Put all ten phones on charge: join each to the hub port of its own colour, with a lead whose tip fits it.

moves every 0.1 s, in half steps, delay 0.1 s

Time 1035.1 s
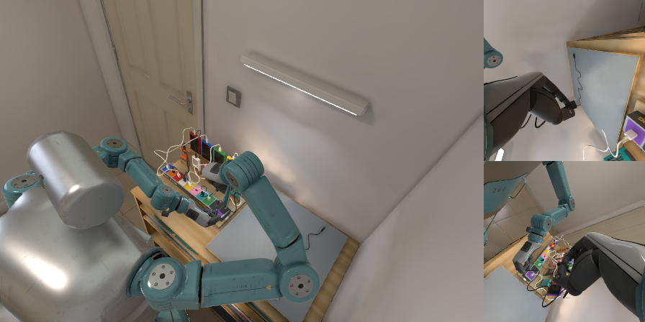C545 R500647370518596523422500563000t519536606i519553608m506546562e549648309 L496709388563556553435500576003t516466624i516442626m506455563e396673426

L481444530496498507500
Rt499510496 L487462518497498506500
L493478510
L497490506
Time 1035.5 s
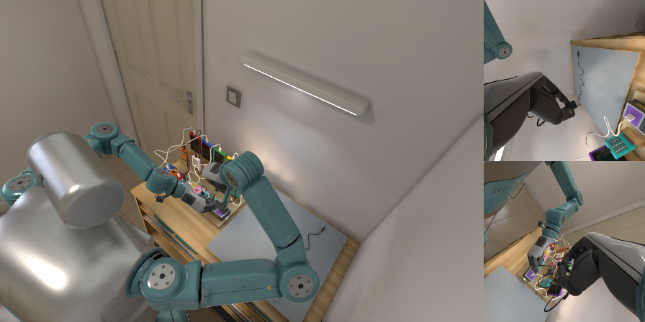C545 R500647370518596523422500563000t519536606i519553608m506546562e549648309 L492699393560561552434500575003t516466624i516442626m506455563e392660430

hold
hold
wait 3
L500502500
hold
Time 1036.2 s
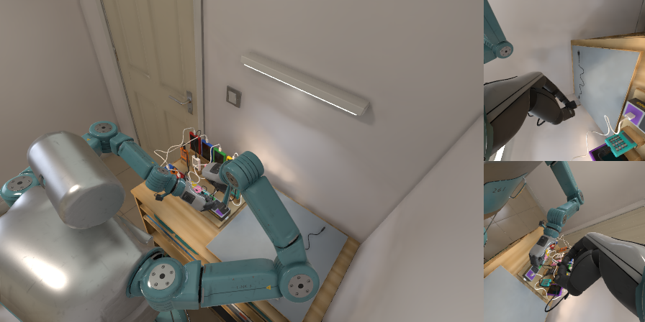C545 R500647370518596523422500563000t518536606i519553608m506546562e549648309 L492698394559561552434500575003t516466624i516442626m506455563e391659430

hold
hold
B501502497
B507510484
B515521466
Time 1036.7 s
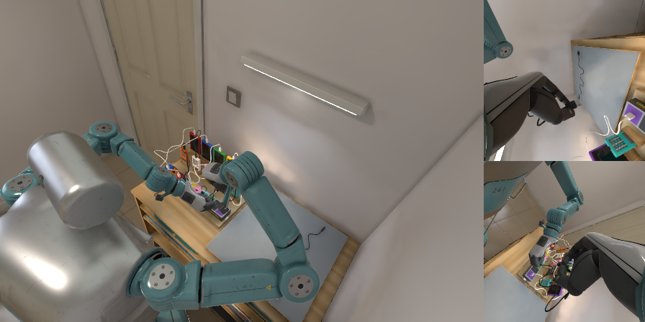C545 R500647370518596523422500563000t518536606i519553608m506546562e548648309 L492698394560561552434500576003t516466624i516442626m506455563e391659431

B522529452
B525532447
B523530451
B517523463
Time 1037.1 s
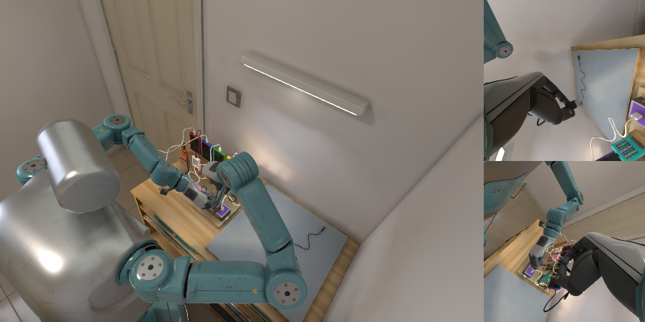C545 R500647371521596520431500572000t518536606i519553608m506546562e540648305 L495698396566561544445500583003t516466624i516442626m506455563e400659445

B508511482
hold
hold
hold
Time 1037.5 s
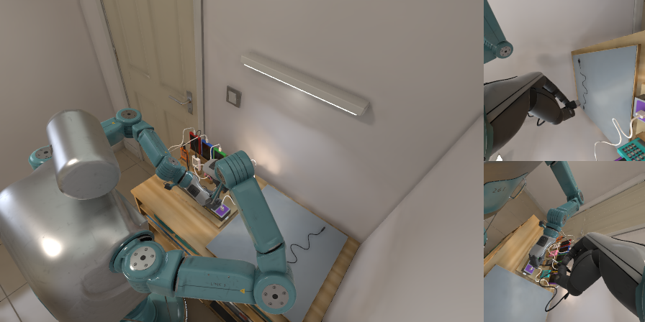C545 R500647372523596519436500577000t518536606i519553608m506546562e536648303 L497698397569561539451500587003t516466624i516442626m506455563e406659453

hold
hold
hold
hold
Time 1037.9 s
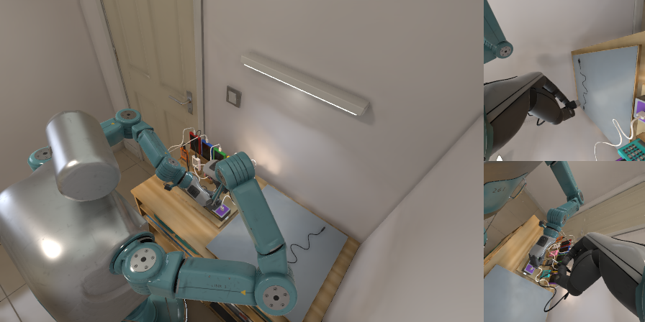C545 R500647372523596519436500577000t518536606i519553608m506546562e536648303 L498698397569561539451500587003t516466624i516442626m506455563e406659452

hold
R498504511501500498500 L494498508
R496510521504498498500 L487496520501498498500
R488520540506498494500 L476494537501494498500
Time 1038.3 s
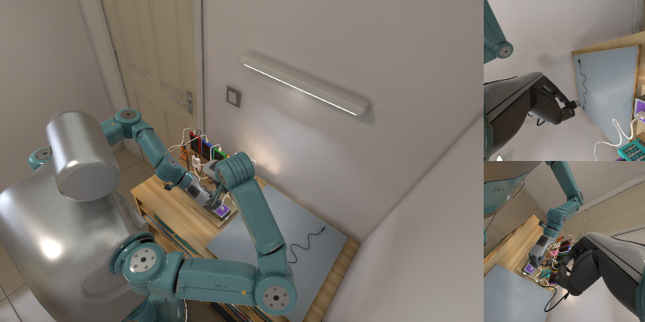C545 R500647373523595519436500577000t518536606i519553608m506546562e536648303 L497698397569561539451500587003t516466624i516442626m506455563e405659453

R485530558509496489500 L464492553501492498500
R480538576513494487500 L453488570502490497500
R477544588514494486500t500511495i503487490 L444486580503490495500
R475548594516494484500t501514493i504485488 L440486585505490496500
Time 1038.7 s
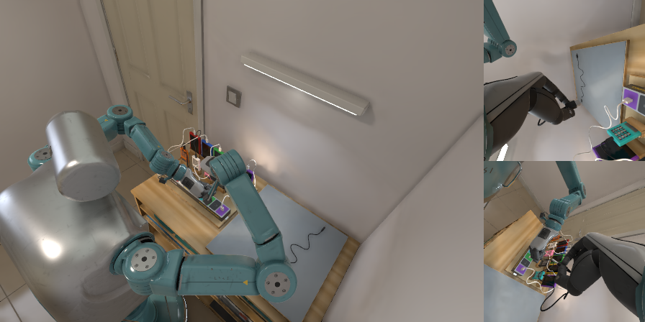C545 R498653385528592526434499575000t518536606i519553608m506546562e537650311 L490696408568559544446500584003t516466624i516442626m506455563e394658458

R474548596516494484500t501516491i504483486 L441486588504488498500
R476548597517494485500t502518489i505481484 L441486588502488497500e403480512
R476548597517494485500t502520488i505480482 L441484588503488495500
R476550597517494485500t502522486i506478480 L439484587505488496500
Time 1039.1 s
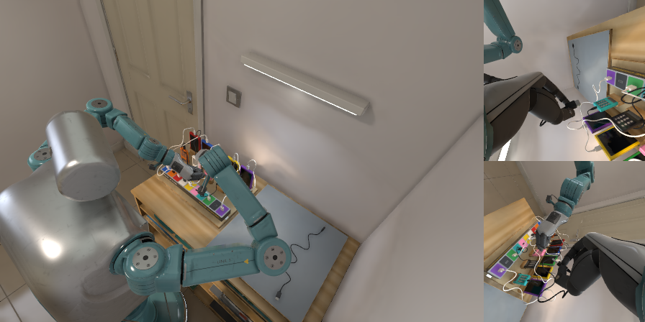C545 R493663405537585537431499572000t519536606i519553608m506546562e535656326 L477693427565556550439499579003t516466624i516442626m506455563e373655463

R476550597517494485500 L439486587504488498500
R477550595518494483500 L441486588502488497500
R477550595518494483500 L441486588503488495500
R478550598516494484500 L441486588503488495500
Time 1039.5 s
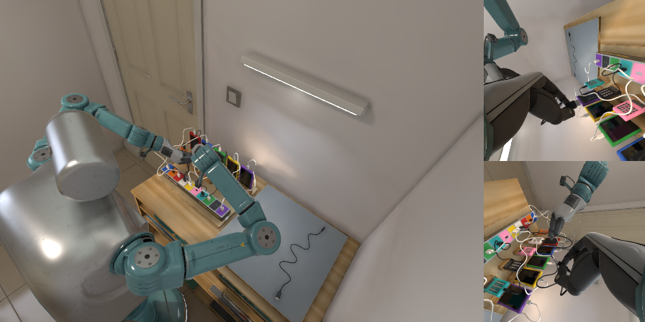C545 R488673426544576548428498569000t519537606i519553608m506546562e531663340 L464690446562553557433499574003t516466624i516442626m506455563e352652461

R478550598516494484500 L442484586505488496500
R479550596518494483500 L442486586505488496500
R479552592518494483500 L444492583505488496500
R486560582519496482500 L452504571505490496500
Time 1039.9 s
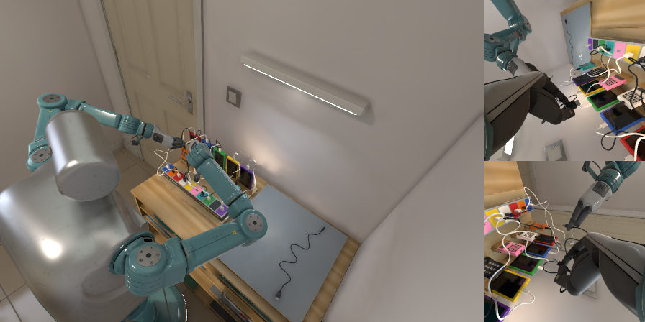C545 R483683447550564558424499566000t519537606i519553608m506546562e523671352 L451686465559549564427499568003t516466624i516442626m506455563e335650456

R492568569522496481500 L462518557506492494500
R500578553525496481500 L476540537508494491500
R506582538525498481500e471564493 L484556520511496491500t504474490
R509576523520500485500 L493562507511498491500
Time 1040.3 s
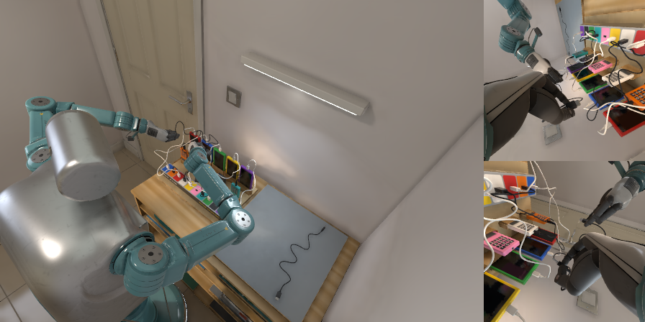C545 R481699464556545570422499563000t519537606i519553608m506546562e513685357 L443692478557542570422500563003t516466624i516442626m506455563e327656451

R507564512514500490500 L496560502511500491500e497554493
R506558506510500492500t501519488i505480482 L498560499510500492500e498556492
R505550503506500494500t500515492i504483486m500500499 L501558498510500492500e499564487
R503540502t500511495i503486489 L501550498509500494500
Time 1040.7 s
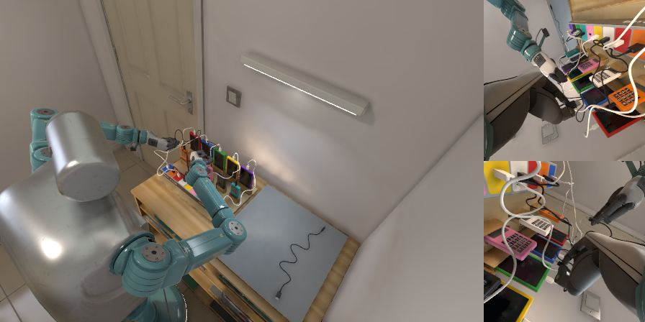C545 R482710467559534573422499563000t518537606i519553608m506546562e509693355 L442702479559534573422500563003t516466624i516442626m506455563e327665450

R502528501501500498500t500509496i503488490 L498536499508500496500
R500516500 L498522499
hold
R500502500i503488491m500500501 L500502500501500498500
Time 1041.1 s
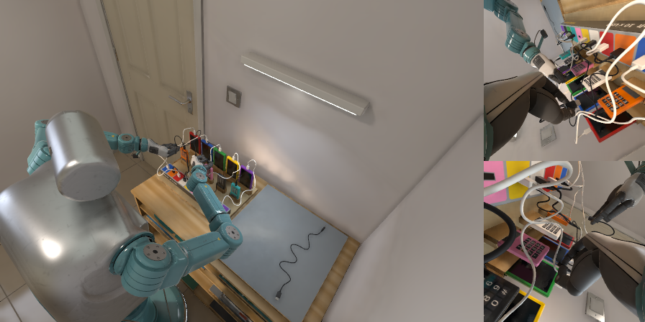C545 R483717467559532574422500563000t518536606i519553608m506546561e507697353 L442710479560528575422500563003t516466624i516442626m506455563e326675447

hold
hold
hold
hold
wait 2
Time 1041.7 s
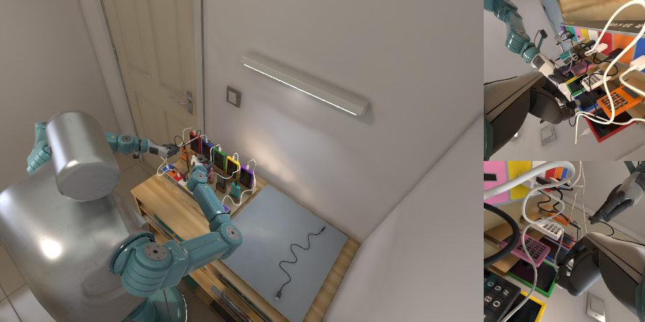C545 R483717467559532574422500563000t518536606i519553608m506546562e507697353 L442711479561527575422500563003t516466624i516442626m506455563e326676447

R500500500503500499500
R501510503513500492500
R501520503520500485500t501512494i502489493
R500522500516500487500t502513493i503488492
R498516499t501512494i502488493
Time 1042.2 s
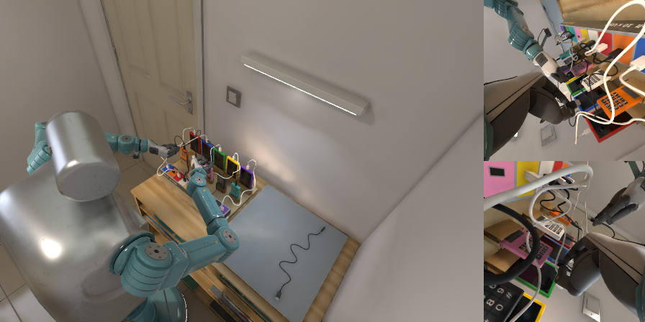C545 R483719467561523576422499563000t518536606i519553608m506546562e504702351 L442711479561527575422500563003t516466624i516442626m506455563e326676447

R500510500
R500508500
R500506500t501513493i502488492
hold
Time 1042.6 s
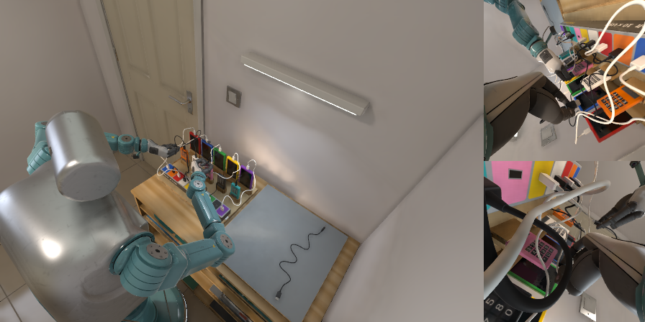C545 R483721467561519577422499563000t518536607i520553609m506546562e501705350 L442711479561527575422500563003t516466624i516442626m506455563e326676447

Rt502515491i503486490
Rt502518490i503483488
Rt503520488i504482486
Rt503522486i505480484
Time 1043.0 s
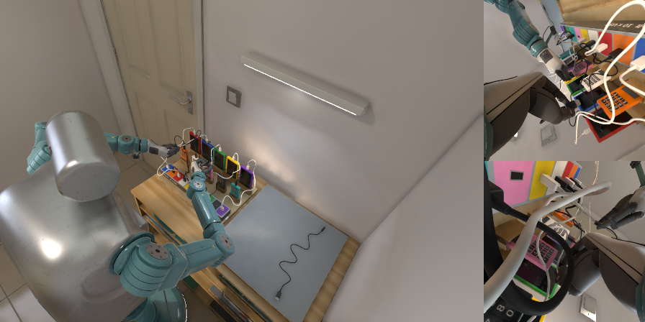C545 R483721467561519577422499563000t517536606i519553609m506546562e501706350 L442711478561527575422500563003t516466624i516442626m506455563e326676447

Rt504524483i505478481
Rt504525482i506477480
hold
R500508500
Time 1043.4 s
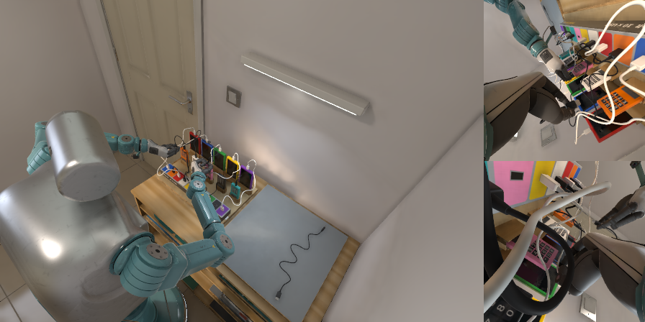C545 R483721467561519577422499563000t517537606i519553609m506546562e501706350 L442711478561527575422500563003t516466624i516442626m506455563e326676447

R500514500
R500520500
R500522500501500503500
R501522498502500504500
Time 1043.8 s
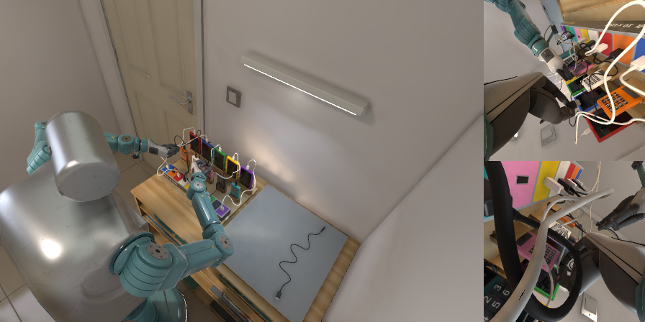C545 R483723467561518577422499563000t517537606i519553609m506546562e500707349 L442710478561527575422500563003t516466624i516442626m506455563e326676447

R501526498502502504500
R503528499501502506500
R503528499501500506500
hold
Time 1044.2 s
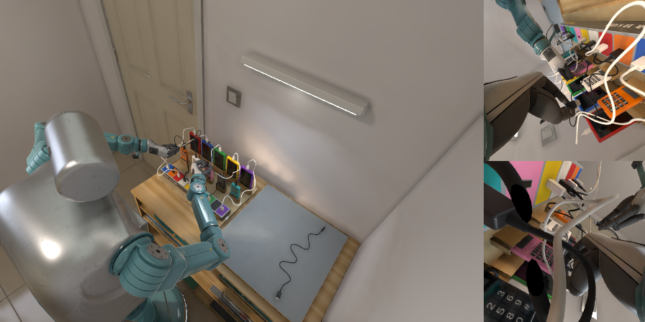C545 R483724467561518577422495563000t514537606i519553609m506546562e498709348 L442710478561527575422500563003t516466624i516442626m506455563e326676447

hold
hold
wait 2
R501512498t508522485i505479482m500499501
R500504500t507512493i503490491m500499505
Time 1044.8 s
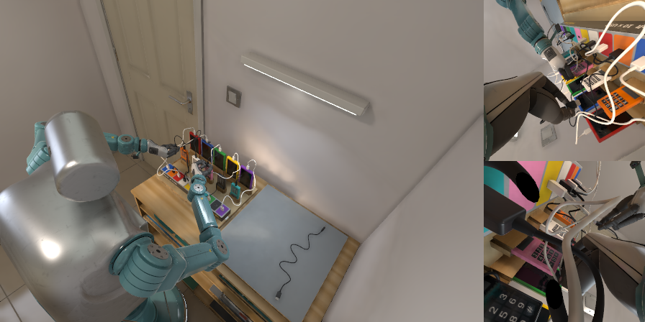C545 R483724467560518578422493562000t513538606i519553609m506546562e497710348 L442710478561527575422500563003t516466624i516442626m506455563e326676447

R500504500t505499500i500504498m500498508
R500502500t505493502i499509499m500499507
R502492501494500501500t505492502i499509499
R503478502490500501500i499507500m500500502
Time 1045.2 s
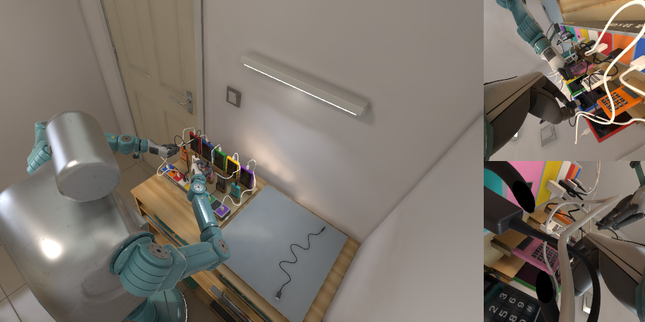C545 R483724467561519577422494563000t516536606i519557607m507543569e498709348 L442711478561527575422500563003t516466624i516442626m506455563e326676447

R506472502488500499500t501497499i500502500m500500502
R504476501488500499500t499500499m500500502
R503484499491500499500t499501499m500500502
Rm500500503
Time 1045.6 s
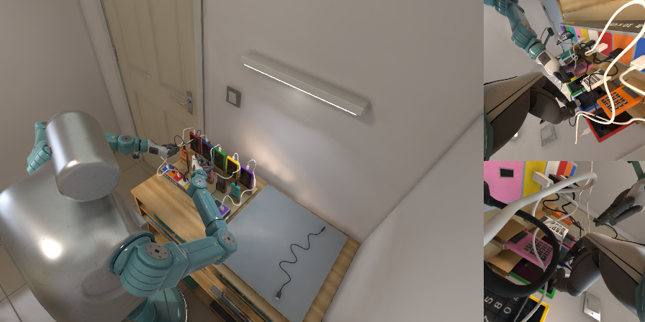C545 R484720468561525576422499563009t518530607i518563607m507543572e504702351 L442710479561527575422500563003t516466624i516442626m506455563e326676447

Rt500501500
hold
hold
Lt502474489
hold
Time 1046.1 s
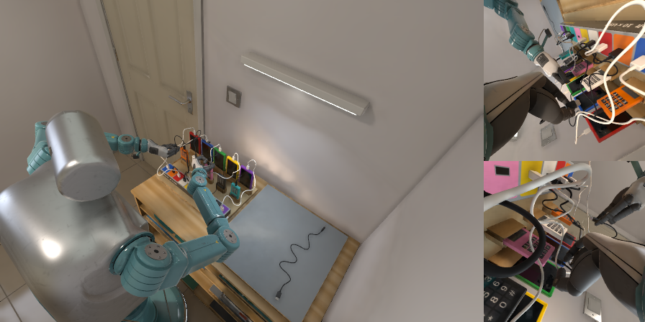C545 R484719467561526575422500563007t518531607i518563607m507543575e505701352 L442711479561527575422500563003t516466624i516442626m506455563e326676447

hold
R499502502t500505500i500496501
R498502503500498500500
R498502503i501495500
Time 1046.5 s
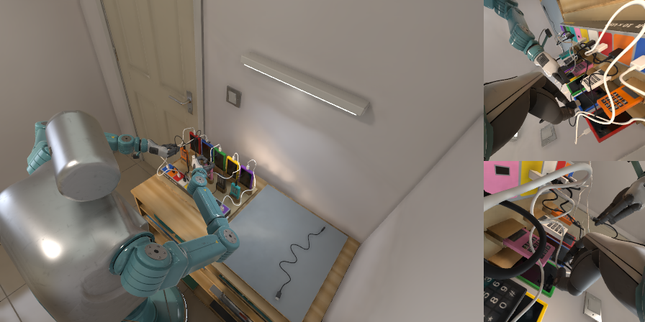C545 R484719468561526575422500563004t518533607i518561608m507543575e505701352 L442711479561527575422500563003t516466624i516442626m506455563e326676447

Ri501494500
R501504498
R504506498502500501500t500501500i500495500
R504510498t500502500i500499500
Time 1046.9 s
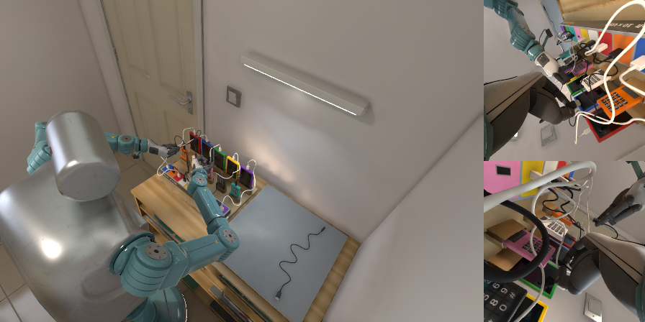C545 R484719468560526576422500562000t518536607i519555608m507543575e505701352 L442711479561527575422500563003t516466624i516442626m506455563e326676447

R503514499501500503500t500499499i500499499
R501516498t501504497i502493496m500500498
R501518498501500503500t502510494i503487493m500500497
R500516500t503515492i503485491m500500497
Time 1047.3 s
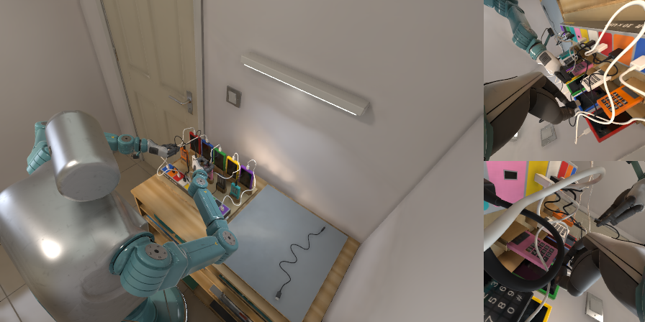C545 R484721468559526576422498562000t517536606i519554608m507543573e503703351 L442711479561527575422500563003t516466624i516442626m506455563e326676447

R501518498m500500497
R504518498500502500500t503514493m500500497
R504520498499502502500m500500497
Rm500500497
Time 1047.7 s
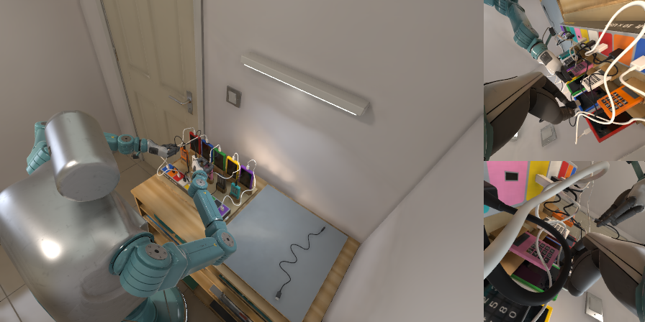C545 R484722468559525576422496562000t516537605i519554608m507544570e503703351 L442710478561527575422500563003t516466624i516442626m506455563e326676447

hold
Rm500500497
hold
Rm500500497
hold
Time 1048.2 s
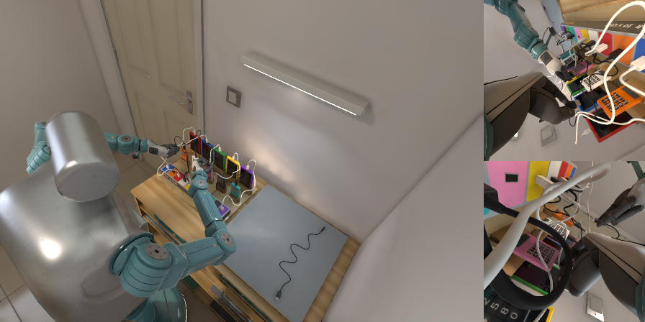C545 R484722468559526576422496562000t515537605i519554608m507544564e502704351 L442711478561527575422500563003t516466624i516442626m506455563e326676447

hold
R501510498t504512494i503488492m500501500
R500504500t503505497i501496496m500500504
R500504500500500500500t503497500i500505499m500500506
R500502500t502495501i499508500
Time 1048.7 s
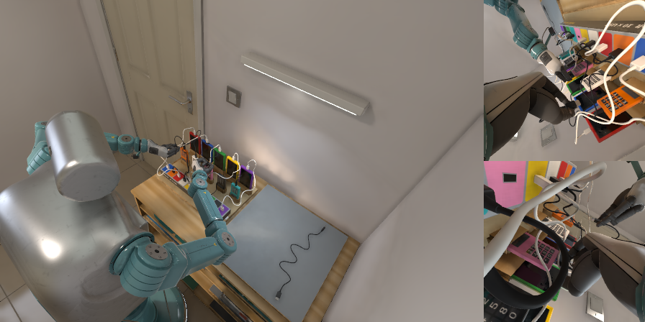C545 R484722468560526576422496562000t516536605i519555608m507544566e503703351 L442711478561527575422500563003t516466624i516442626m506455563e326676447

R500492500498500496500t502494501i499508500
R502478501496500495500t501496501m499500505
R503482499496500495500t501499500i500501500
R501492498t500501500m500500502
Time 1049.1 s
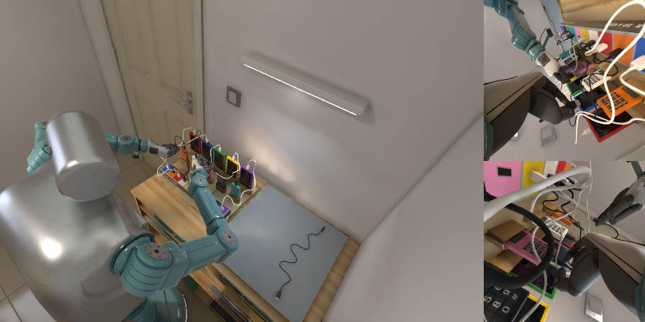C545 R484719468560526576422499562008t518531606i518563607m506543572e504702352 L442711479561527575422500563003t516466624i516442626m506455563e326676447

Rt500501500m500500501
hold
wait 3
Rt499504500i500495500
R497502501
